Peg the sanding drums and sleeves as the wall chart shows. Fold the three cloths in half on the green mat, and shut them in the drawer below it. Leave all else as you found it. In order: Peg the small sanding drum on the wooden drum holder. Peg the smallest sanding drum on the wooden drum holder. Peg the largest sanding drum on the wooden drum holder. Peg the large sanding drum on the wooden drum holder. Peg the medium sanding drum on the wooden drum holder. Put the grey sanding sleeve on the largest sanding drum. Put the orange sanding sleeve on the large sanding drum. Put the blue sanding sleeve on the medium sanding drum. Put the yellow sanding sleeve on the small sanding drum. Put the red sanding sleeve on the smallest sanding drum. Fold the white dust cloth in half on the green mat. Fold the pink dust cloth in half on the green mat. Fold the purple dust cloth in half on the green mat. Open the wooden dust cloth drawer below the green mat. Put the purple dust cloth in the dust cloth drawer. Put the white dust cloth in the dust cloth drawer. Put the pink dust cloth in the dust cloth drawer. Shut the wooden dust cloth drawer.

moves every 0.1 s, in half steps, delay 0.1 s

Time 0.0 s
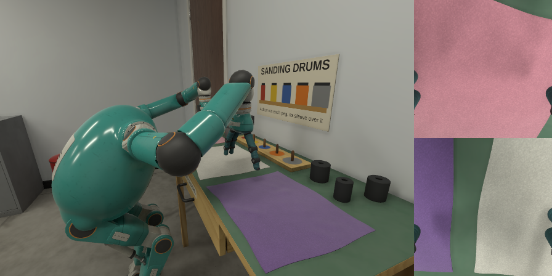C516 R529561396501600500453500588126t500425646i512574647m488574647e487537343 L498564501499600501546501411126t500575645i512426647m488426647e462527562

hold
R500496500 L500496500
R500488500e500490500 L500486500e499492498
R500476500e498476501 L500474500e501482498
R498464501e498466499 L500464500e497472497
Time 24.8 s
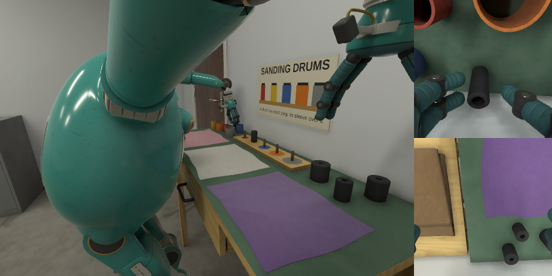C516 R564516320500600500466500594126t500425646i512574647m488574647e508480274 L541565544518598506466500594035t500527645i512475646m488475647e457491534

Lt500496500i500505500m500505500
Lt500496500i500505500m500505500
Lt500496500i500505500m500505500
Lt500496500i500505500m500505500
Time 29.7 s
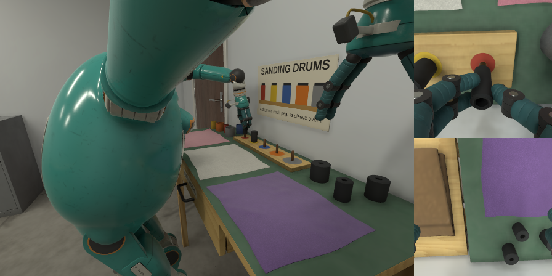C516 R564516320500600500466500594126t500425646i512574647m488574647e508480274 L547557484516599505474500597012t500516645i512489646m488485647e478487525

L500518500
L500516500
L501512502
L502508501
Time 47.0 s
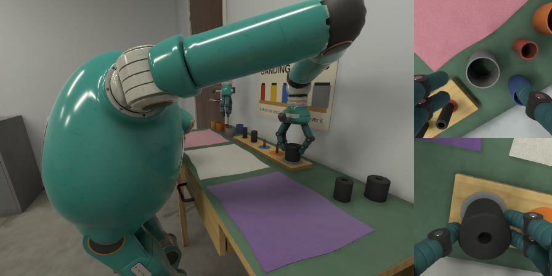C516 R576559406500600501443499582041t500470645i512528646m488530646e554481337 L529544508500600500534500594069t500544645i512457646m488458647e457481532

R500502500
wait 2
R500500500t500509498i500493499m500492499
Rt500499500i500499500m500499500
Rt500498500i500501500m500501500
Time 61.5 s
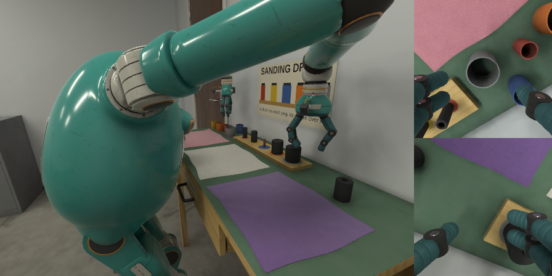C516 R578549384501600503424499565049t500466645i512532647m488533647e549476317 L529544508500600500534500594069t500544645i512457646m488458647e457481532

R519502416
R520502418496500501500e473498451
R520506418e475498459
R519510423e476500463
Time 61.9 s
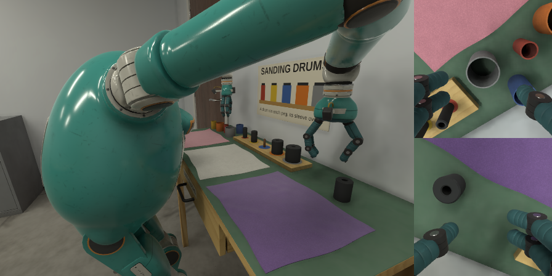C516 R582550365501600501424500565049t500466645i512532647m488533647e543477305 L529544508500600500534500594069t500544645i512457646m488458647e457481532

R513530441499500502500e485510473
R509548463
R506554482
R503544495
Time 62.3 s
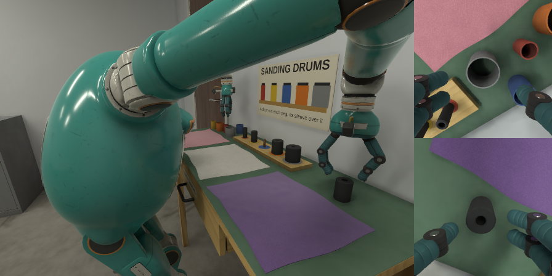C516 R585557354499600500424499565049t500466645i512532647m488533647e539479299 L529544508500600500534500594069t500544645i512457646m488458647e457481532

R500534500
R498524501
R498512501
hold
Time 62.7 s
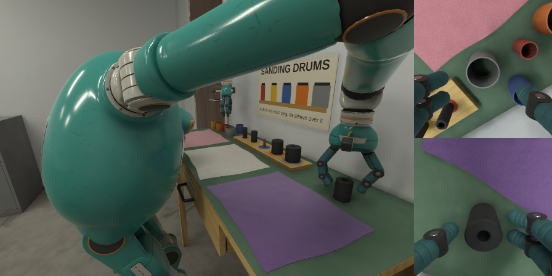C516 R585564354500600500424500565049t500466645i512532647m488533647e540482299 L529544508500600500534500594069t500544645i512457646m488458647e457481532

R500500500
hold
Rt500504500i500496500m500495500
Rt500512500i500488500m500488500
R501500498t500512500i500488500m500488500
Rt500512500i500488500m500488500
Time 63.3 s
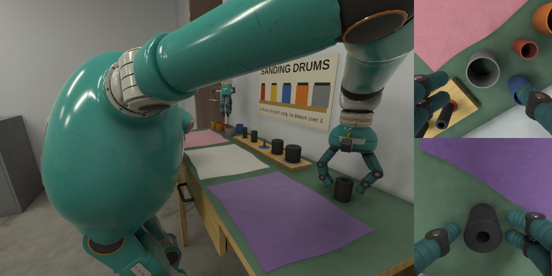C516 R585564354500600500424500565041t500470645i512529647m488529647e540482299 L529544508500600500534500594069t500544645i512457646m488458647e457481532

R501500498t500502499i500499499m500498499
Rt500507497i500496498m500494497
Rt500513495i500492497m500490496
Rt500515494i500490496m500488496
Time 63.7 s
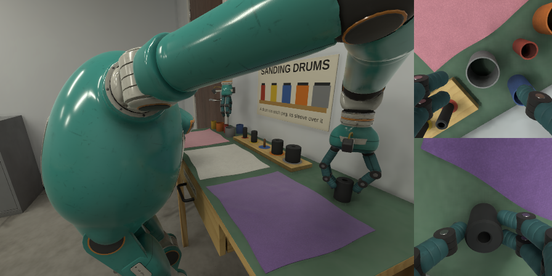C516 R585564353500600500424500565029t500476645i512522646m488523647e540482299 L529544508500600500534500594069t500544645i512457646m488458647e457481532

Rt500515495i500489497m500487496
Rt500515495i500489497m500486496
hold
hold
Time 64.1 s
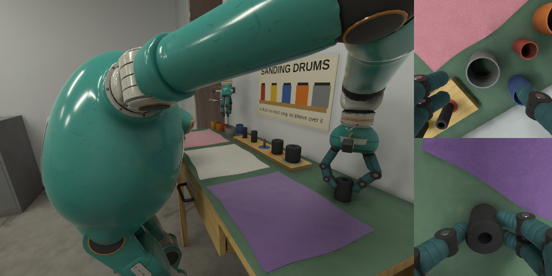C516 R585564353500600500424500565027t500478645i512521646m488522646e540482299 L529544508500600500534500594069t500544645i512457646m488458647e457481532

R500490500
R500480500
R500466500
R500456500
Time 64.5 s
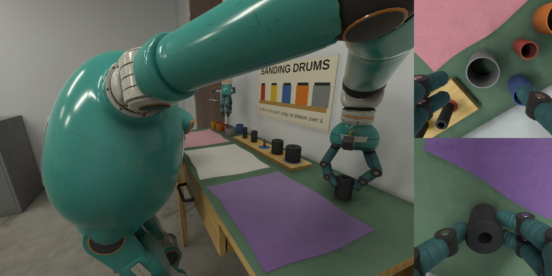C516 R585562353500600500424500565027t500477645i512521646m488522646e540481299 L529544508500600500534500594069t500544645i512457646m488458647e457481532

R501442502
R501432504
R496428516
R491434536
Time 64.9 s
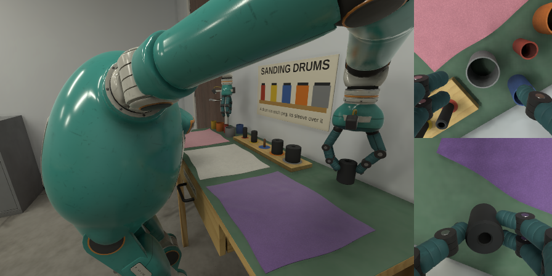C516 R585550354500600500424500565027t500477645i512521646m488522646e538478298 L529544508500600500534500594069t500544645i512457646m488458647e457481532

R485458560e515478531
R481482577
R479496584
R478502587
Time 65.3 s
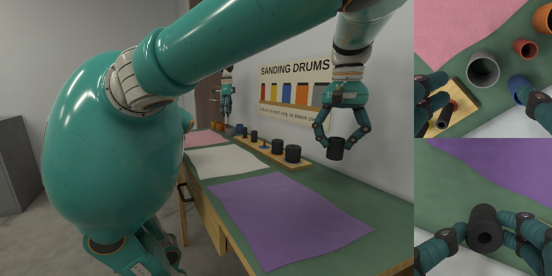C516 R582540365500600500424500565027t500477645i512521646m488522646e541474304 L529544508500600500534500594069t500544645i512457646m488458647e457481532

R478500587
R478500587502498499500
R477500585e520490561
R477500585
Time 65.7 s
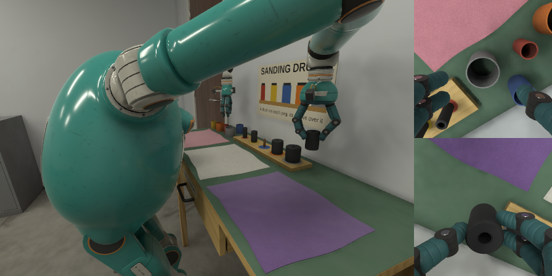C516 R578540384500600500423500564027t500477645i512521646m488522646e547473317 L529544508500600500534500594069t500544645i512457646m488458647e457481532

R480498586
R480500586
R477500585
R477500585502500499500
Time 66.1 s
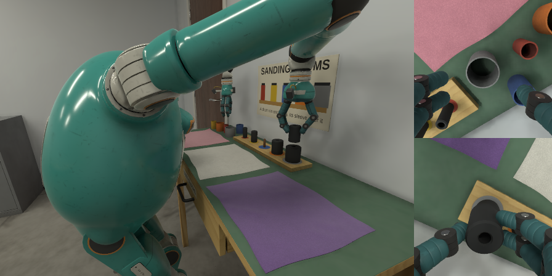C516 R573540403500600501423499564027t500477645i512521646m488522646e551472332 L529544508500600500534500594069t500544645i512457646m488458647e457481532

R478500587
R478500587
R477500585
R479500582
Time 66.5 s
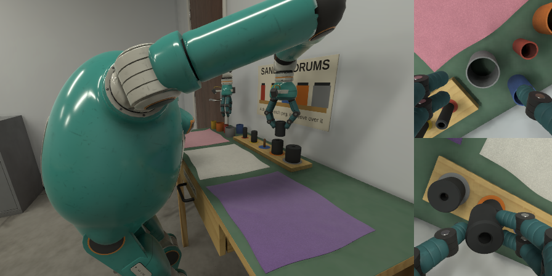C516 R568540422500600501423499564027t500477645i512521646m488522646e553473349 L529544508500600500534500594069t500544645i512457646m488458647e457481532

R479506578
R482512571502500499500
R487522553
R493528535
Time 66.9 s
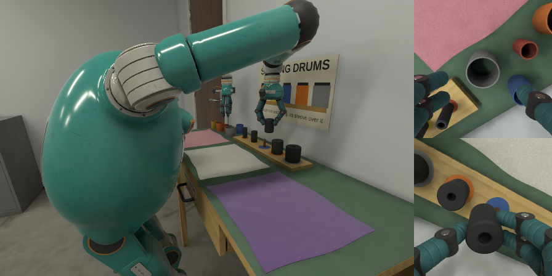C516 R564542439499600501423499564027t500477645i512521646m488522646e551475366 L529544508500600500534500594069t500544645i512457646m488458647e457481532

R495526520
R495520514
hold
hold
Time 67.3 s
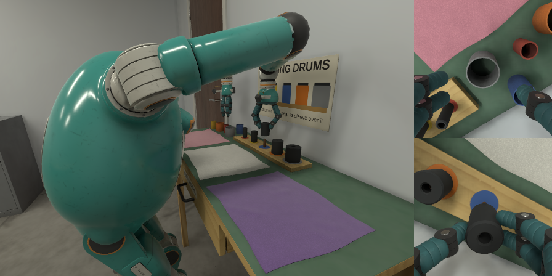C516 R562547445500600502423499564027t500477645i512521646m488522646e550479371 L529544508500600500534500594069t500544645i512457646m488458647e457481532

hold
R502502499
R502506499
R500512500
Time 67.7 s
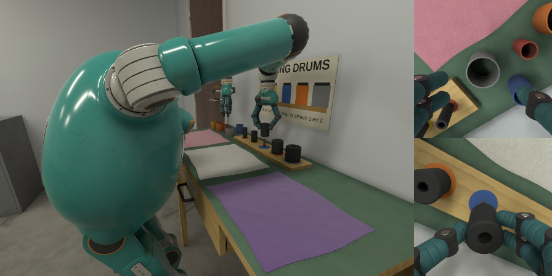C516 R562548445500600502423499564027t500477645i512521646m488522646e550479371 L529544508500600500534500594069t500544645i512457646m488458647e457481532

R500514500
R500516500
R500520500
R500524500501500502500
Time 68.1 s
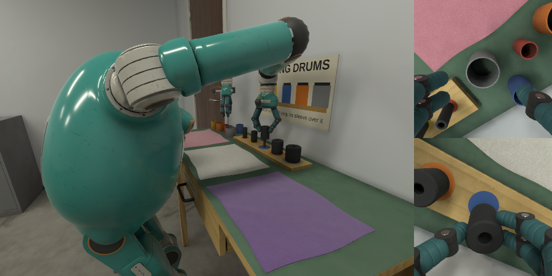C516 R562551445500600502423499564027t500477645i512521646m488522646e550481372 L529544508500600500534500594069t500544645i512457646m488458647e457481532

R500526500
R500526500
R500524500
R500518500
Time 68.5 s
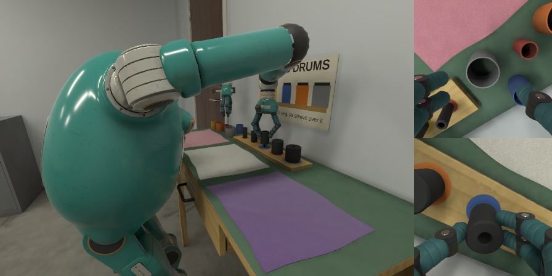C516 R562557445499600502423498564027t500477645i512521646m488522646e551484372 L529544508500600500534500594069t500544645i512457646m488458647e457481532

R500514500
R500510500
R500508500
hold
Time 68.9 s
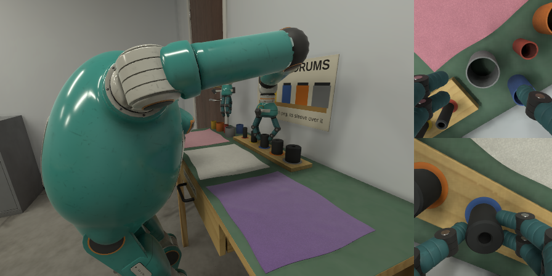C516 R562560445499600502423498564027t500477645i512521646m488522646e551486372 L529544508500600500534500594069t500544645i512457646m488458647e457481532

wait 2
Rt500508498i500495499m500493498
Rt500501500i500499500m500499500
Rt500499500i500501500m500501500
Rt500497500i500503500m500503500
Rt500497500i500504500m500504500
Rt500494500i500507500m500506500
Ri500507500
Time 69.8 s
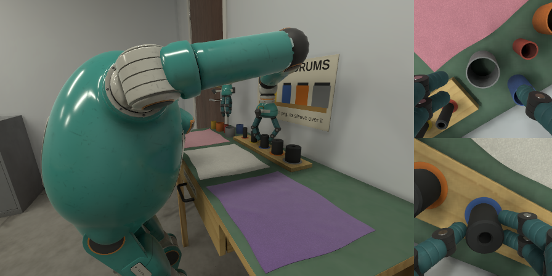C516 R562560445499600502423498564033t500474645i512524646m488525647e551486372 L529544508500600500534500594069t500544645i512457646m488458647e457481532

Rt500496500i500505500
hold
Rt500499500
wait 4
R500496500
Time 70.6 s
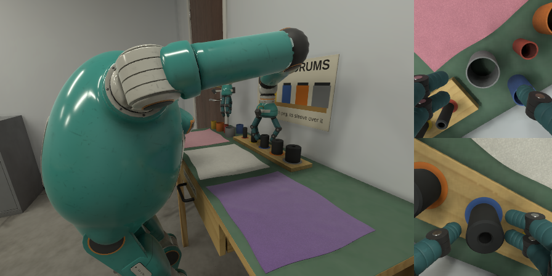C516 R562560445499600502423498564044t500469645i512530647m488530647e551486372 L529544508500600500534500594069t500544645i512457646m488458647e457481532

R500486500
R500474500e496478501
R500462500
R501452496
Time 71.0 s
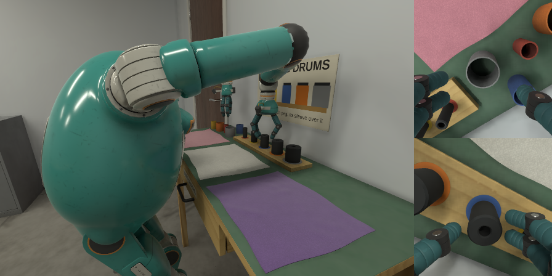C516 R562556445499600502423498564044t500469645i512530647m488530647e551484372 L529544508500600500534500594069t500544645i512457646m488458647e457481532

R500442485500498500500
R502448462498494501500
R506468436498490501500
R507486417500486500500
